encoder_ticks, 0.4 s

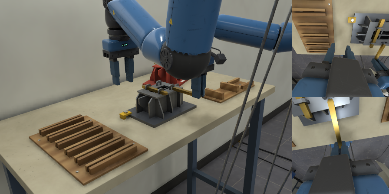R joints -31 -12 113 0 -101 30, 323 -71 98, 0 0 -100, 0 -100 0, 11. L joints -13 6 108 0 -114 3, 451 134 172, 0 0 -100, -17 -99 0, 36. Torso joints 845. Base. Camera -211 631 438, 70 -62 -37, -68 -74 -4
1699,1916,3331,2050,898,2394,11,1904,2114,3275,2045,756,2082,36,845,0,0,2048

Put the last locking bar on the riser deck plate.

1709,1931,3320,2049,897,2384,0,1904,2113,3276,2045,756,2082,36,845,0,0,2048
